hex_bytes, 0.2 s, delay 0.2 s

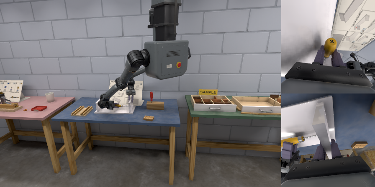R -129 643 1647, -4 91 -42, 99 -1 -11, 22. L -280 690 1654, 62 38 69, 12 -91 39, 26. Base. Camera 748, -1 32 95, 100 4 0

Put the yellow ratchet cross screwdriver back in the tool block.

800800800800800800FF97FD7FB7FC800800800FFF800800800
